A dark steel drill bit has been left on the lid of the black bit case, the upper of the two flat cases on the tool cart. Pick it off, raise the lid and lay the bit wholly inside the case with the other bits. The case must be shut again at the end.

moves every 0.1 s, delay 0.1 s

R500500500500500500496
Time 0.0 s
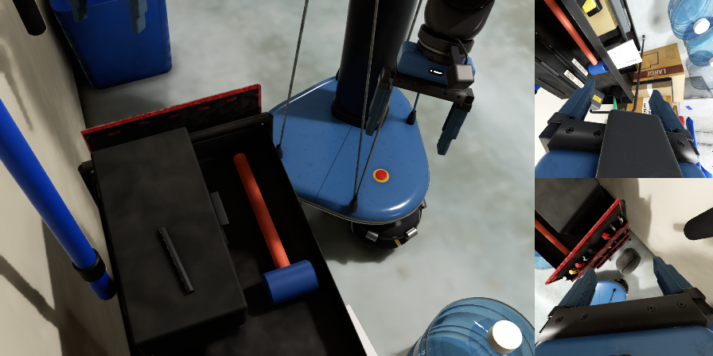C558 R434665428493594467403502526094e491635502 L549665369481591462596511476094e595636459

R502499493500499500500 L496499499501496502500
R506497483499497500489 L488497498503491506497
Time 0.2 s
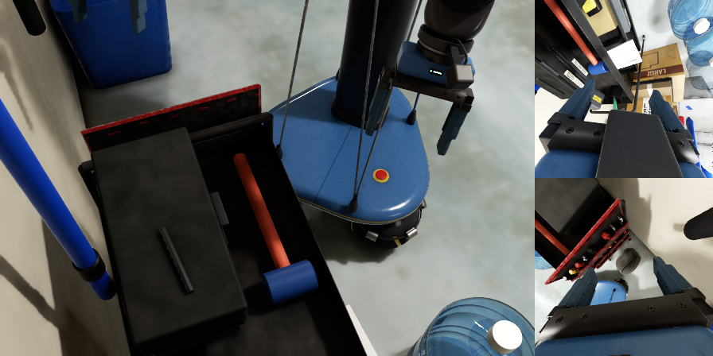C558 R434665427493594467403502526094e491635502 L548664369480591462597512478094e595636458

R511496470498494499500 L479496496506484511500
R514494457498491499481 L472496494508478515495
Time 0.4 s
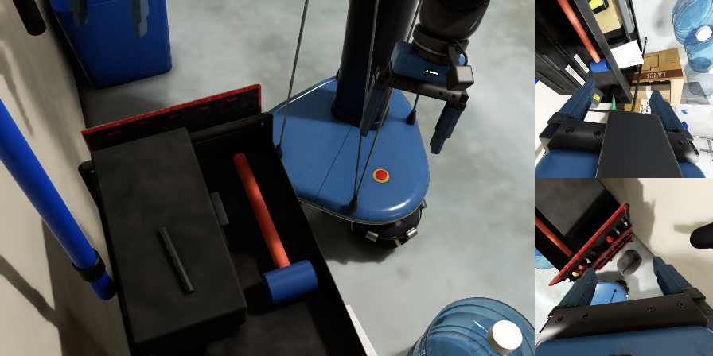C558 R437664421495594465402502521084e489634499 L544664368477590464597520490094e593635456

R516493450498490499500 L467495493510474517500
R517493449497490499493 L466494493511473518500
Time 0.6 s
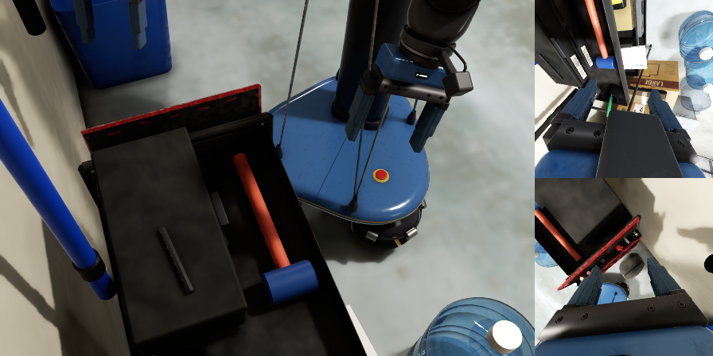C558 R440662410498593464401503514075e486632492 L537663366473590465594533511089e591634453

R517493450497490499500 L467493494511474517500
R517492450497490499492 L467493494512474517496
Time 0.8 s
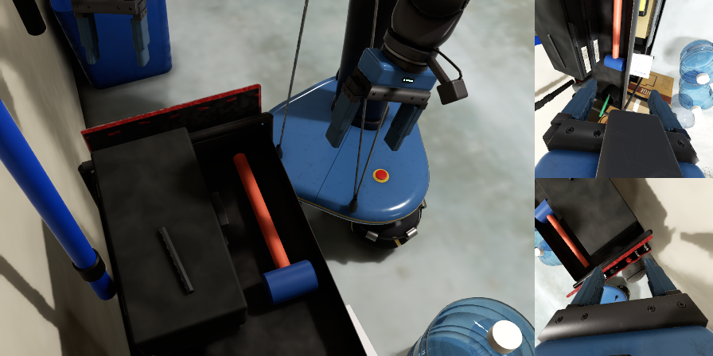C558 R443662401500593462400504508068e485631489 L531662365469589467587540527089e590634451

R517491451496491499500 L468493494513474517500
R517491451496491499493 L469493494514474517500
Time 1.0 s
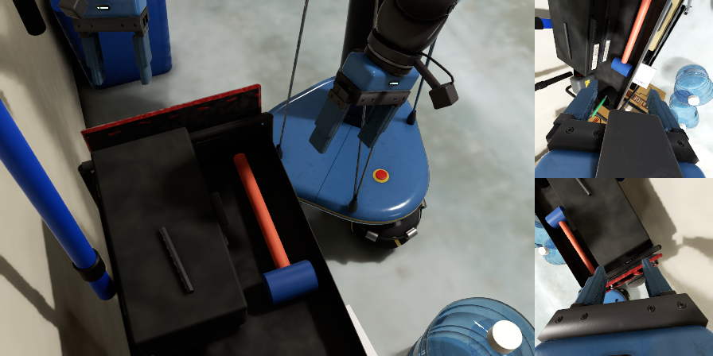C558 R447659388505592460400505499060e483626479 L522660364463588469570548552085e585632446

R517491451496490499500 L469492494514474516500
R517491452496490500493 L470492495515475516496
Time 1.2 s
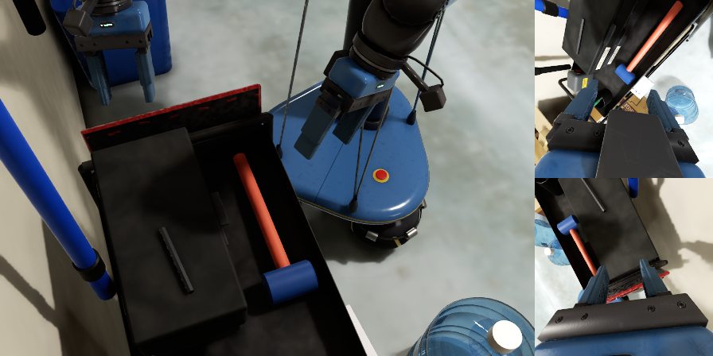C558 R450658380508591459400505493053e482624475 L517659362459586470557549566085e584632444

R516490453495490500500 L472491495516475516500
R516489453495489500493 L474491495517475515500
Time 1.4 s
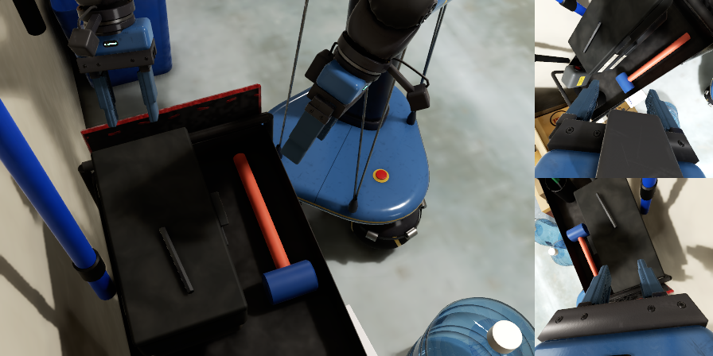C558 R455656366512589456401505484046e480617464 L509657361454584473532545584081e580629440

R515487454495489500500 L475490496517476515500
R515485454494489500494 L476489496518476515500
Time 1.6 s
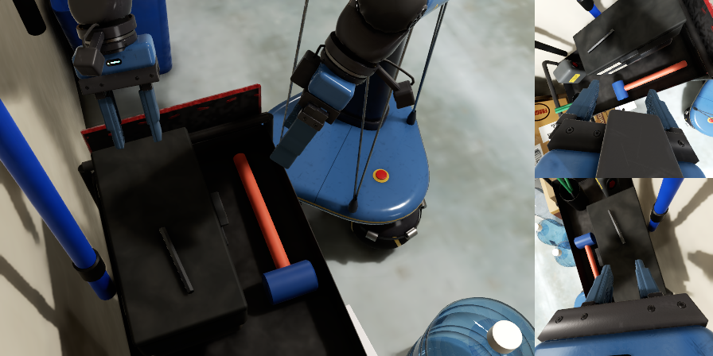C558 R458654359515588455403505477039e480614460 L504655360450583474516538591081e579629439

R515484455493489500500 L477489496519476514500
R515483457493488500497 L478489497519477514497
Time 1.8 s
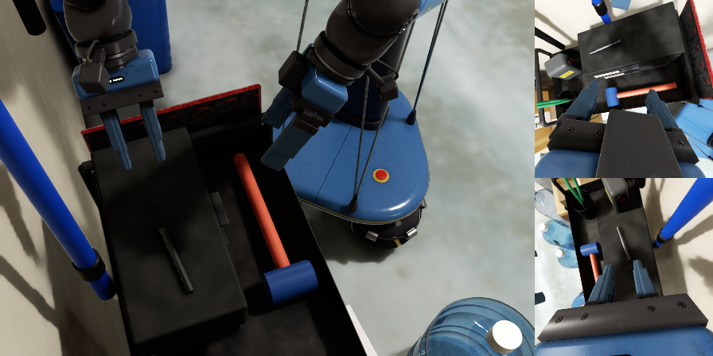C558 R462650346520585452406503467033e478603449 L498652359445580476490521597081e576626435

R512485464494490500500 L482491497516481511500
R508489475495493501500 L488493498512486508500
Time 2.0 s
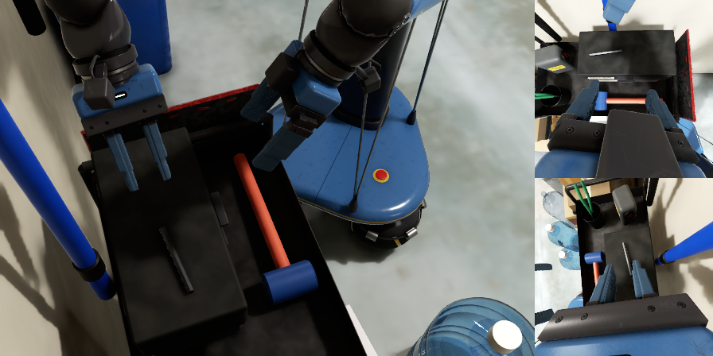C558 R464647339523584450408502460030e478599445 L495651358442578478477510597081e575626434

R504494487497496501500 L494495499507492505500
R502497495
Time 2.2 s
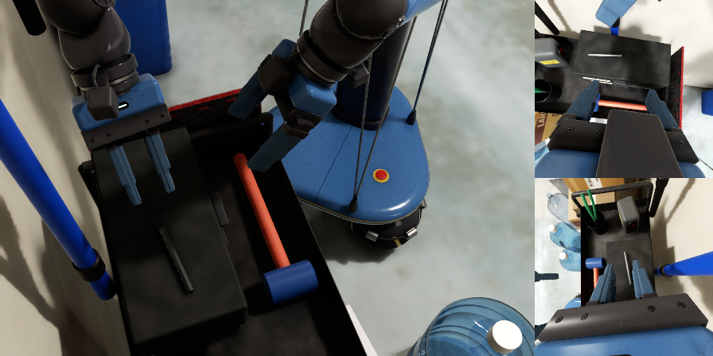C558 R466646334525582449410500456030e477592441 L492649358440577479468501595078e574625433

R500498500 L500499501
hold
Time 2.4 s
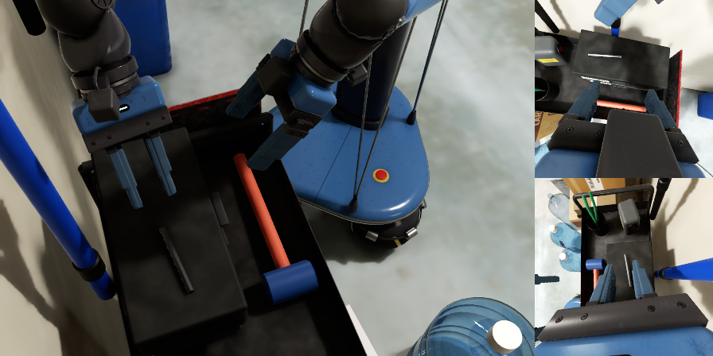C558 R466645334525582449410500456030e477589439 L492649358439577479467500594078e574625433

hold
hold
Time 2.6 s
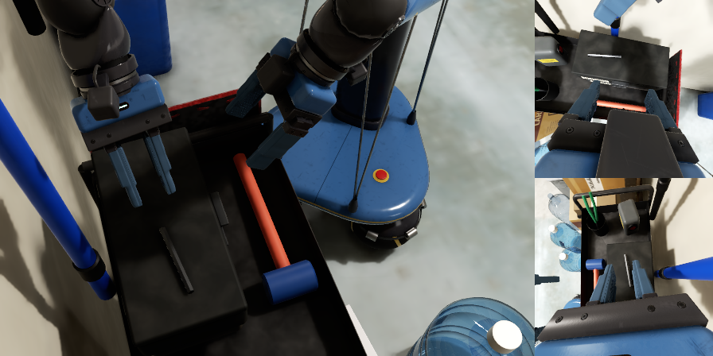C558 R466645334525582449410500456030e477590440 L492649358439577479467500594078e574625433

hold
L500499500
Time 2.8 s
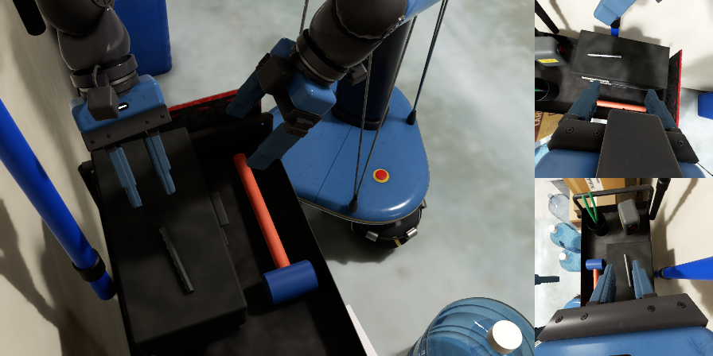C558 R466645334525582449410500456030e477590440 L492649358440577479467500594078e574625433

R500499500e500504500 Le499504499
Re500510500 Le499508498
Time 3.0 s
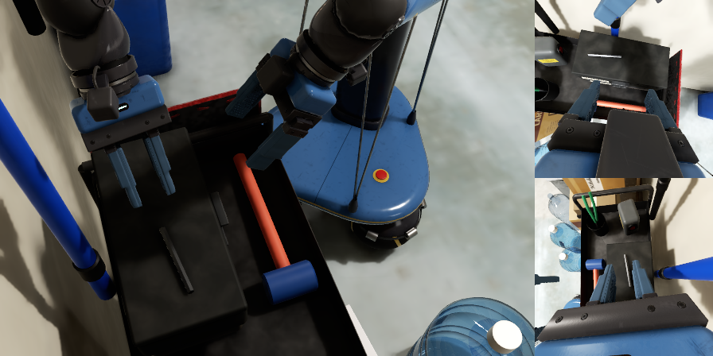C558 R466645334525582449410500456030e477590439 L492649358439577479467500594078e573625433

Re500515501 Le498512497
Re500517501 Le497514496
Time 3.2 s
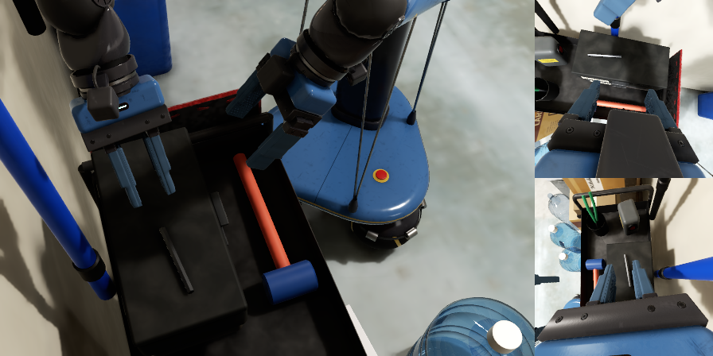C558 R466645334525582449410500456030e477593440 L492649358439577479467500594078e573628432

Re500518500 L500499500e497515495
Re500517500 Le497515495
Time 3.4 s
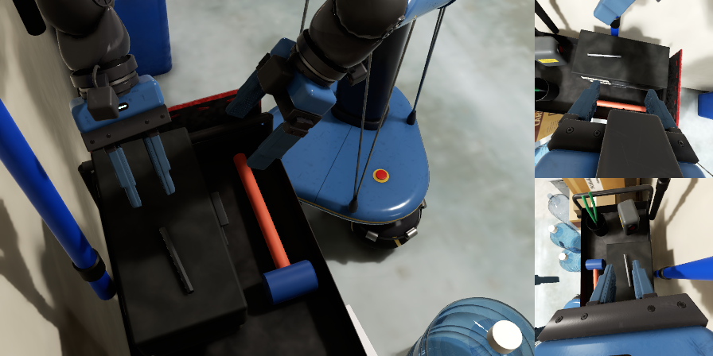C558 R466645334525582449410500456030e477598440 L492649358439577479467500594078e572631431

Re499516499 Le497514495
Re499513499 Le497512496
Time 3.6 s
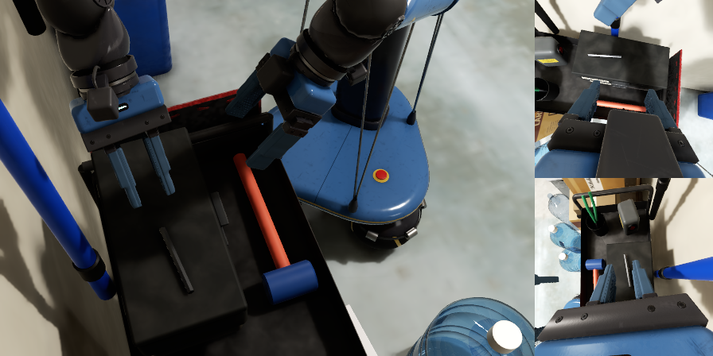C558 R466645334525582449410500456030e477600440 L492649358439577478467500594078e572633431

R501500500e499510499 L500500500e498509497
Re500506499 Le499506498
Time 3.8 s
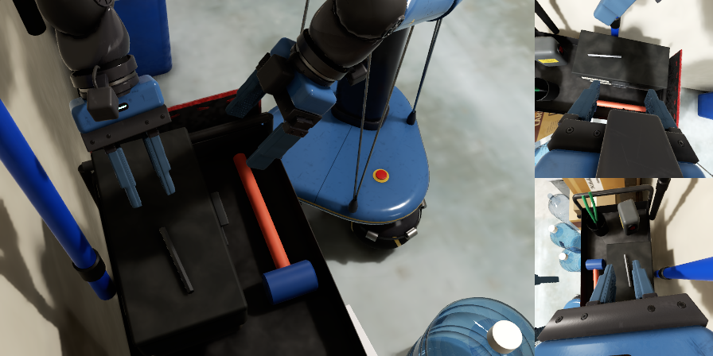C558 R466645334525582449410500456030e477604439 L492649358440577479467500594078e571636429

hold
hold
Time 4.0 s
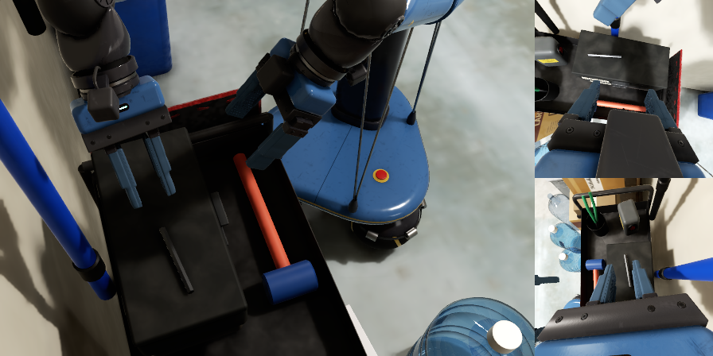C558 R466645334525582449410500456030e477604439 L492649358439577479467500594078e571637429

R500500501
hold
hold
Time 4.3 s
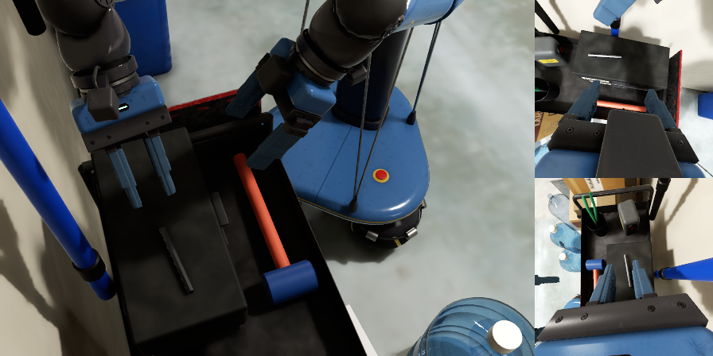C558 R466645334525582449410500456030e477604439 L492649358439577479467500594078e571637429

hold
R500503500e500503500 L500504500e500504500
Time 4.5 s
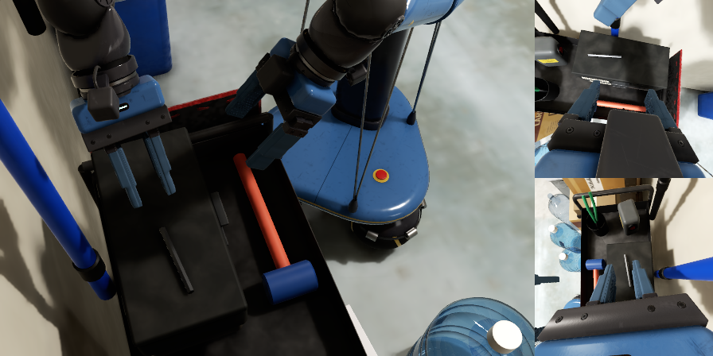C558 R466645334525582449410500456030e477604439 L492649358439577479467500594078e571637429

R500509500e500510500 L501510501e500510500
R500516500e500517500 L501516501e500517500
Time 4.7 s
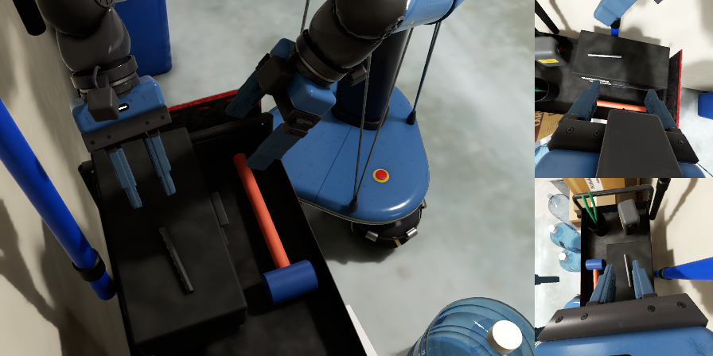C558 R466646334525582449410500456030e477606439 L492650358440577479467500594078e571639429

R500522500e500521500 L500521500e500521500
R500526500e500522500 L499526499e501522501
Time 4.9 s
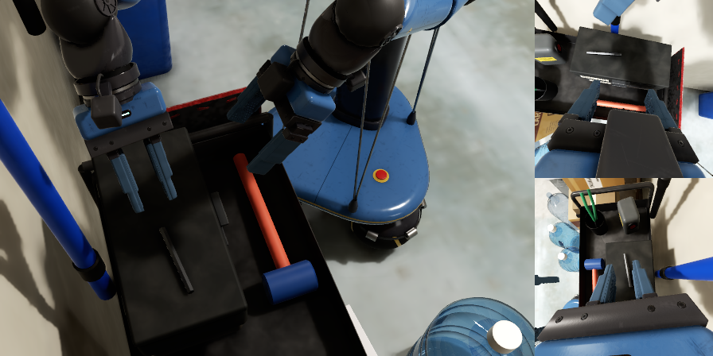C558 R466650334525582449410500456030e477611439 L492655358440577479467500594078e571644429

R500525500e500521501 L500525500e501521501
R500522500e500520500 L500521501e501520501
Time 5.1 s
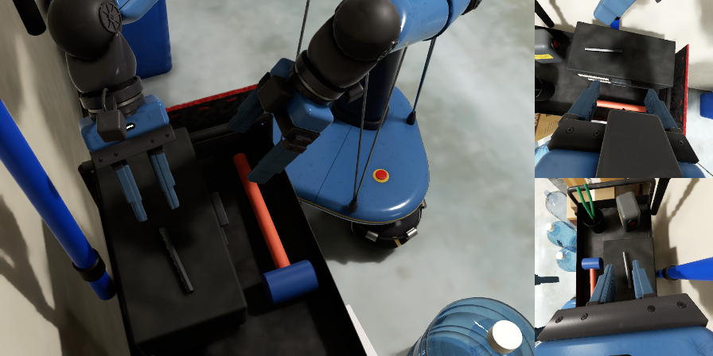C558 R466655334525582449410500456030e477613439 L492659358440577479467500594078e571646429

R500520501e500520500 L500519501e500520500
R500519501e500520500 L500520500e500520500
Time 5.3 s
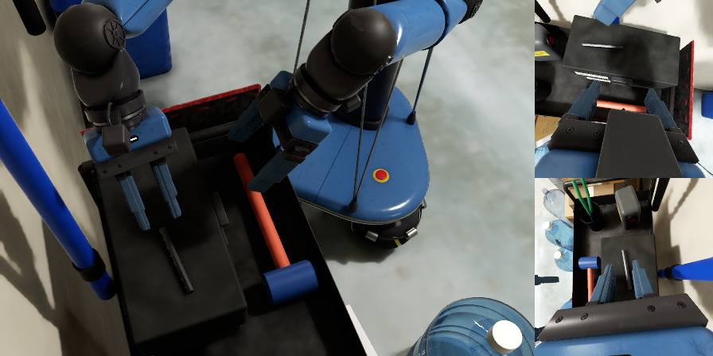C558 R466661334525582449410500456030e477620439 L492665358439577479467500594078e571653430

R500517500e500520500 L501518500e500520499
R500519500e500520500 L501519500e500521500
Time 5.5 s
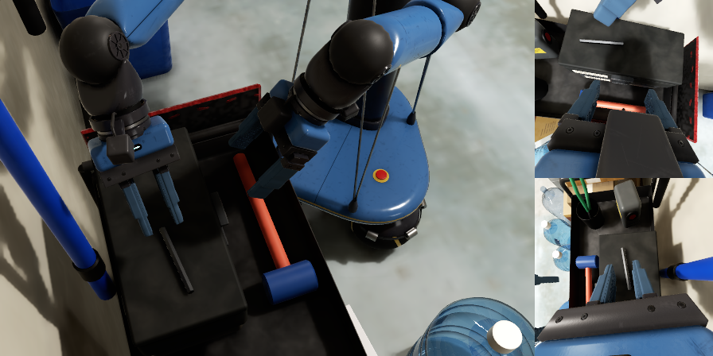C558 R466666334525582449410500456030e477624439 L492670358439577479467500594078e571657430

R500521500e500520500 L500521500e500520500
R500519500e500520500 L500519500e500520500
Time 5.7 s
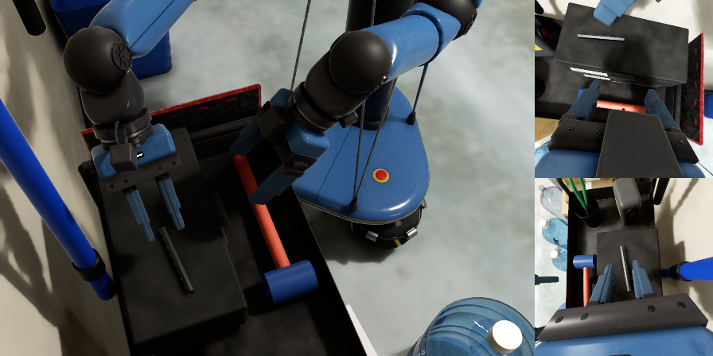C558 R466670334525582449410500456030e477629440 L492674358439577479467500594078e571662430

R500519500e500521500 L500519501e500520500
R500519500e500521500 L500519501e500520500
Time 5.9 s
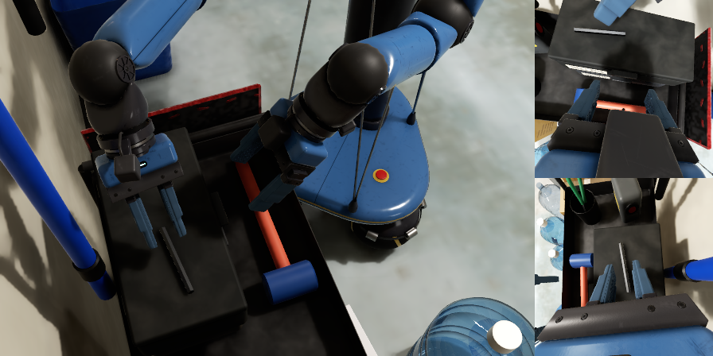C558 R466673334525582449410500456030e477631439 L492677358439577479467500594078e571664430

R501517501e500520500 L500517500e499520499
R501510500e500517500 L500510500e499516498
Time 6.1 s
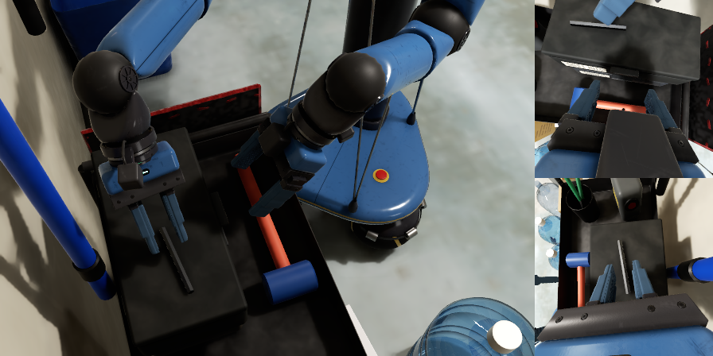C558 R466678334525582449410500456030e477636439 L492682358440577479467500594078e571668430

R500504500 L500504500
hold
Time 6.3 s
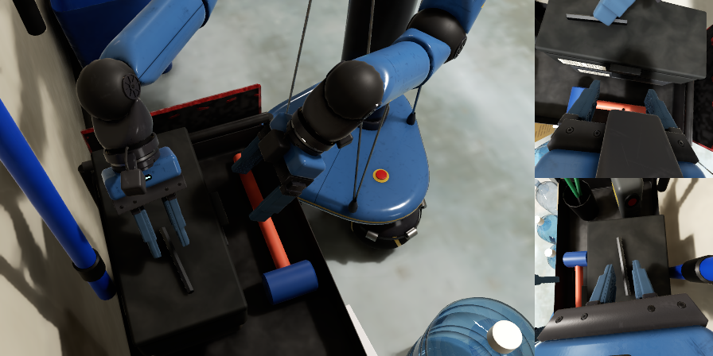C558 R466681334525582449410500456030e477640439 L492685358439577479467500594078e571673429

hold
hold
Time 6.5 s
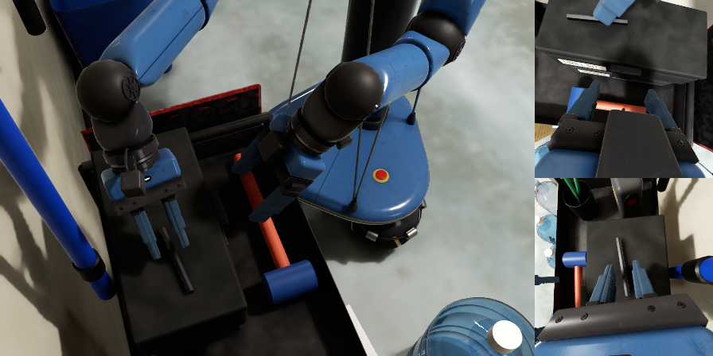C558 R466680334525582449410500456030e477640439 L492684358439577479467500594078e571672429

hold
R501505500
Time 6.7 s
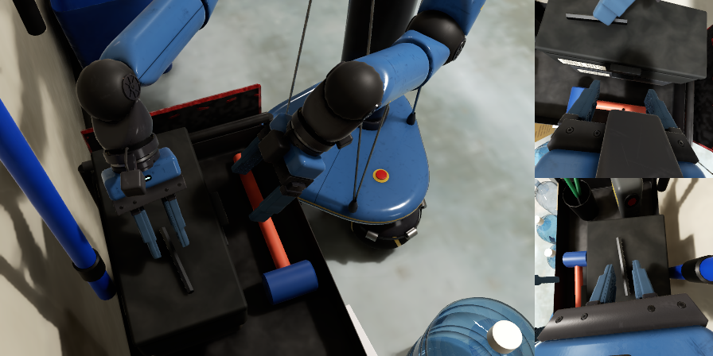C558 R466680334525582449410500456030e477640439 L492684358439577479467500594078e571672429

R501508501500499499500
R501509501
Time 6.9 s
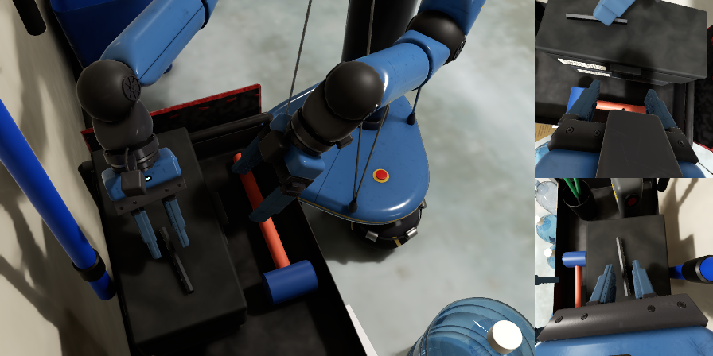C558 R466682334525582449410500456030e477640439 L492685358440577479467500594078e571672429

R501507500
R501504500
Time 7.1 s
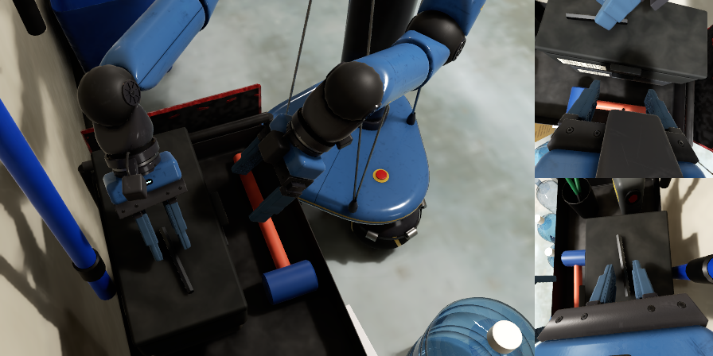C558 R466683334526582449411501455030e477640439 L492685358440577479467500594078e571672429

hold
hold
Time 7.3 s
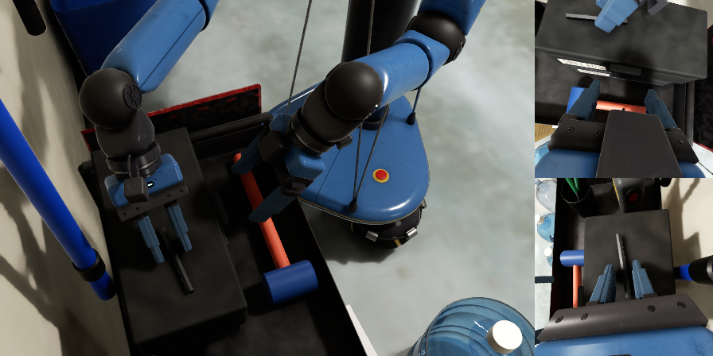C558 R466684334526582449411500455030e477640440 L492685358440577479467500594078e571672429

R500500501500499500470
hold
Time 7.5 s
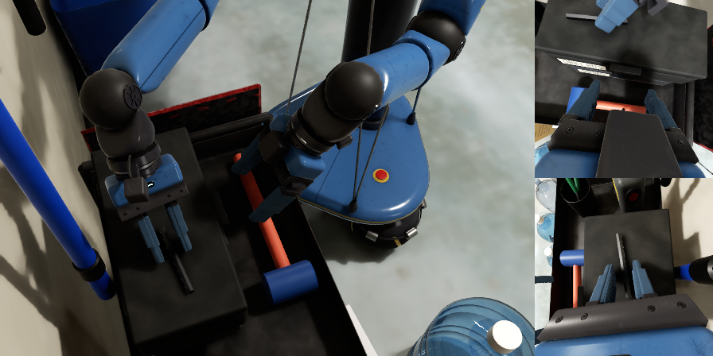C558 R466684334526582449411500455030e477640440 L492685358439577479467500594078e571672429

R500500500500500500500
hold
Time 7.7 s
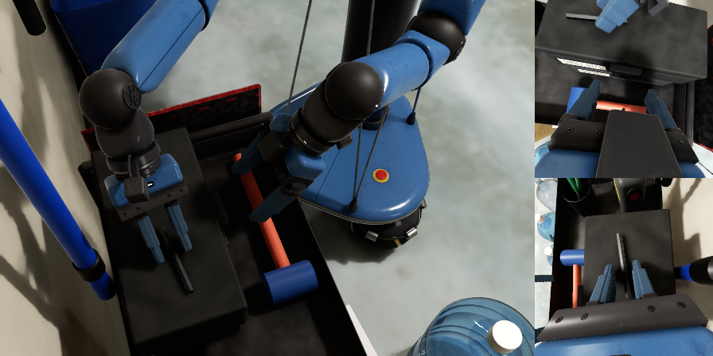C558 R466684334527582449411500454030e477640439 L492685358440577479467500594078e571672429

hold
hold
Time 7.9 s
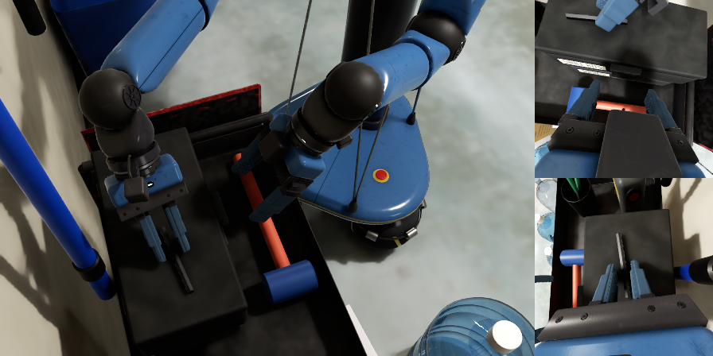C558 R466684334526582449411500454011e477640439 L492685358439577479467500594078e571672429

hold
hold
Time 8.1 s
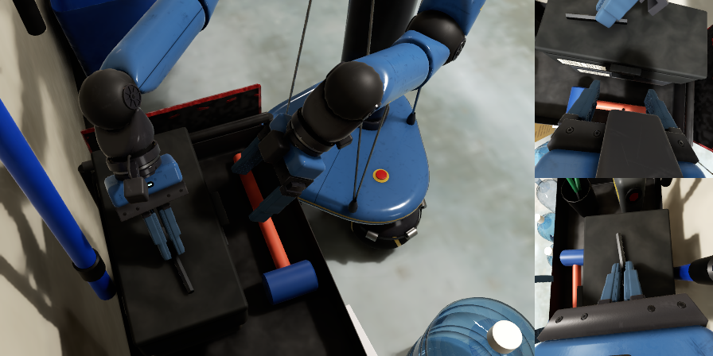C558 R466684334526582449411500454009e477640439 L492685358440577479467500594078e571672429

hold
hold
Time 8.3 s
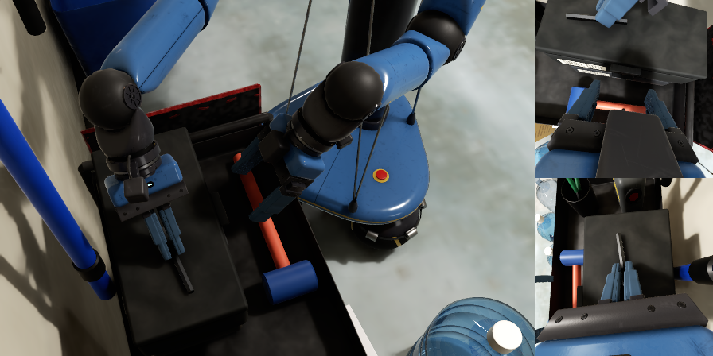C558 R466684334526582449411500454009e477640439 L492685358440577479467500594078e571672429

R500491501
R501482503
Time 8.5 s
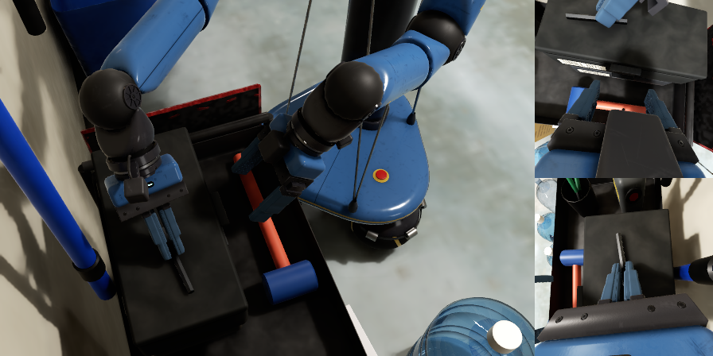C558 R466684334526582449411501454009e477640439 L492685358440577479467500594078e571672429

R502481513499501504500
R505485526500502507500
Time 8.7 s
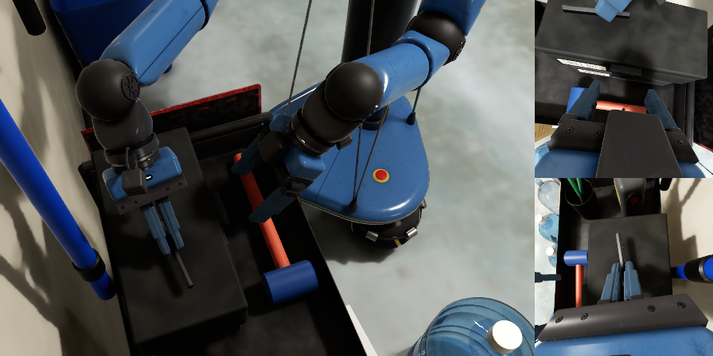C558 R467679336524582448411498455009e478644441 L492685358440577479467500594078e571672429

R507493537500502509500
R508499545500502510500
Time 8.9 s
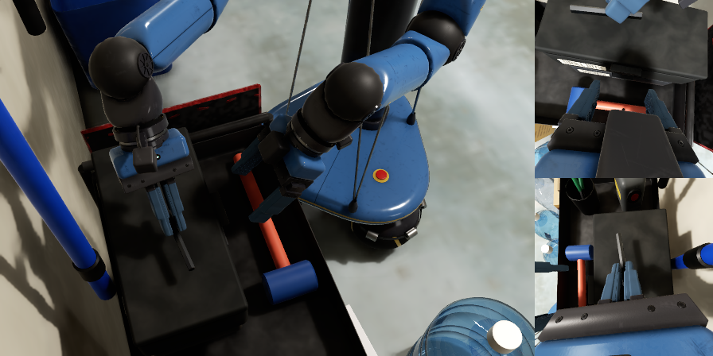C558 R468677342519583448410494456009e479648444 L492685358440577479467500594078e571672429

R509504549500502511500
R508505550500503512500
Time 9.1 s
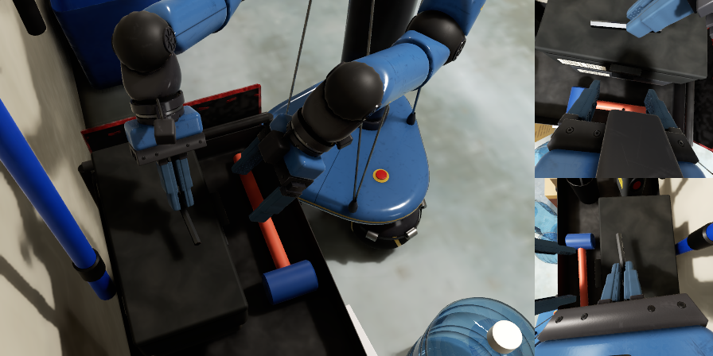C558 R470677355510584447410484458009e485662455 L492685358439577479467500594078e571672429

R508506550500503513500
R509505550500503513500
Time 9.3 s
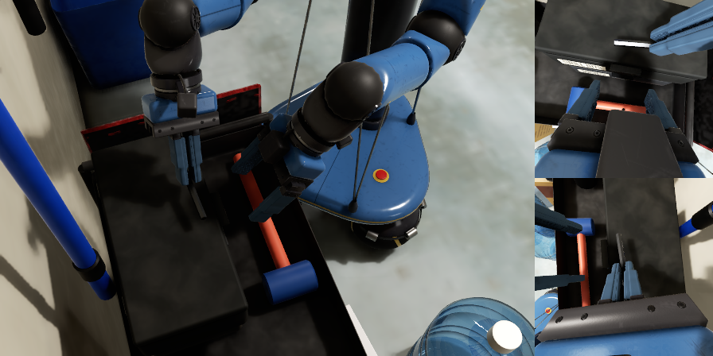C558 R471679366500585447411475461009e489670463 L492685358439577479467500594078e571672429

R509508548500502512500
R509514545500502513500
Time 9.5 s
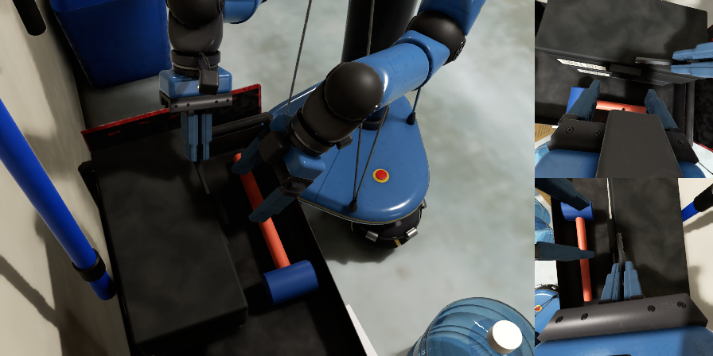C558 R473680376492584446413467462009e493676472 L492685358439577479467500594078e571672429

R508524533499501513500 L497503499
R507536516499500511500 L491509498
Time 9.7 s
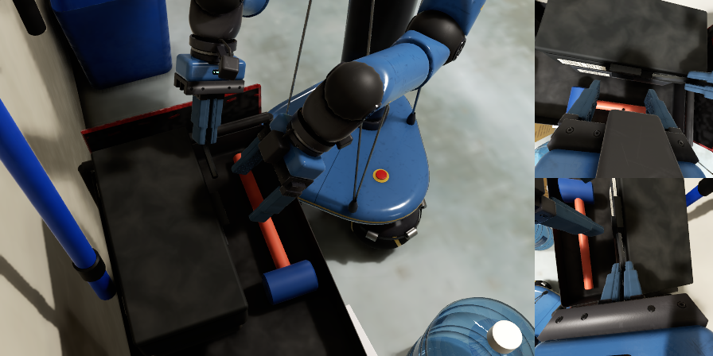C558 R475683383485583446416461464009e495678477 L492685358439577479467500594078e571672429

R502538503499499508500 L486512496
R496530496499499505500 L483513494
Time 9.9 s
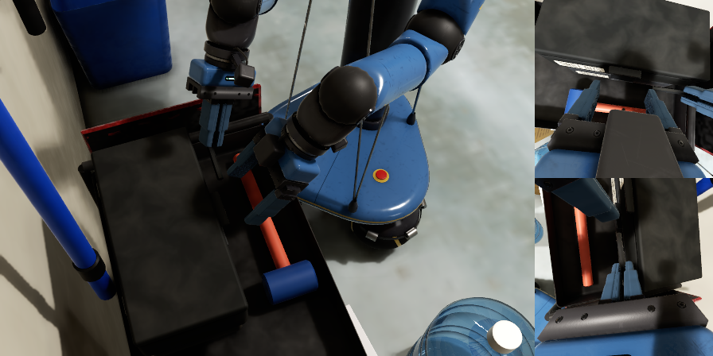C558 R476693385478581445420453463009e499682487 L489688357439577479467500594078e570672429

R494519495499499503500 L485511495
R494509497 L490507497
